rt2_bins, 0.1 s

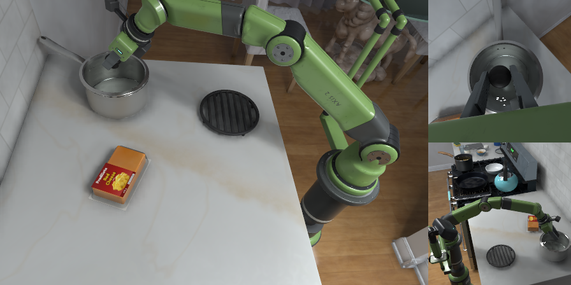R 631 -279 1048, 52 -23 -82, -41 -91 0, 40. Camera 495 386 1595, -16 -59 -79, -99 8 14

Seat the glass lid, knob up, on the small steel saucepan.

0 128 128 128 128 128 128 180
